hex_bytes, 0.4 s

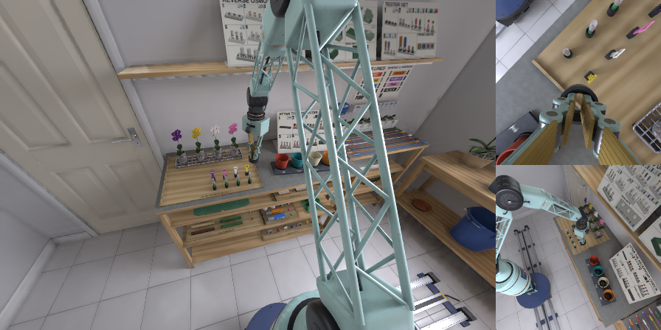R 36 591 782, -2 100 -1, -79 -1 62, 14. Camera 744, 0 65 76, 100 0 0

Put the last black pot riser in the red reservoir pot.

40056E7E7800800800EB5
